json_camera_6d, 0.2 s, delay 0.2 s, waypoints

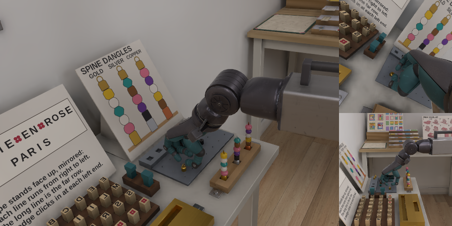R 35 119 730, 10 88 46, -75 -23 62, 0, tips 17 34 103, 18 62 104, 7 36 87, -9 32 78, -18 32 70. Base. Camera 1300, -11 -85 -51
{"arm": {"position": [0.035, 0.119, 0.730], "rotation": [-0.655, 0.406, -0.637, -0.748, -0.232, 0.622], "gripper": 0.000, "thumb": [0.017, 0.034, 0.103], "index": [0.018, 0.062, 0.104], "middle": [0.007, 0.036, 0.087], "ring": [-0.009, 0.032, 0.078], "little": [-0.018, 0.032, 0.070]}, "base": [0.000, 0.000, 0.000]}

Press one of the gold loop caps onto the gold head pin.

{"arm": {"position": [0.036, 0.127, 0.735], "rotation": [-0.654, 0.401, -0.641, -0.750, -0.233, 0.619], "gripper": 0.001, "thumb": [0.017, 0.034, 0.103], "index": [0.018, 0.062, 0.104], "middle": [0.007, 0.036, 0.087], "ring": [-0.009, 0.031, 0.077], "little": [-0.018, 0.033, 0.071]}, "base": [0.000, 0.000, 0.000]}
